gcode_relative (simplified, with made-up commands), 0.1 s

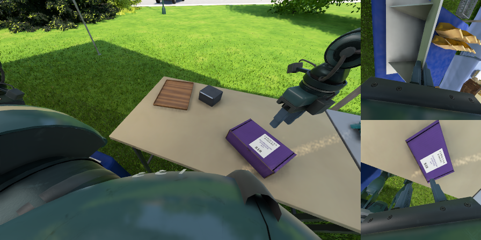R 458 -146 274, 0 0 -100, 66 -75 0, 44. L 61 683 233, -49 -5 -87, -86 -10 49, 3. Base. Head 26 49. Camera 100 34 560, 59 29 -75, 44 -90 0

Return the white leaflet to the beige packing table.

T2 G91 G1 X16.1 Y-17.5 Z7.5 A0.4 B-1.2 C0.0 S2.9
